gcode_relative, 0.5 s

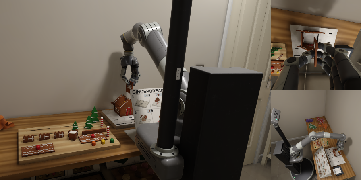R 759 -11 243, 1 -11 -99, 17 -98 10, 2, tips 0 -14 175, 30 11 178, 0 11 178, -30 11 178. Base. Camera -630 497 594, 90 -36 -26, -35 -93 7

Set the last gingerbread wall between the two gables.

G91 G1 X11.8 Y-33.7 Z-56.2 A-0.3 B-0.2 C-1.6 S0.0
